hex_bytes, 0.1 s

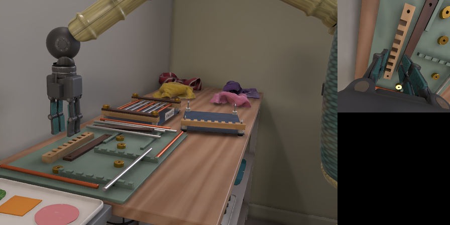R -276 286 916, 0 100 0, 96 0 -29, 37. Base. Camera 366, 1 24 97, 100 -5 0

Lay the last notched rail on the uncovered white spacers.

80D808850800800800AC4800800800
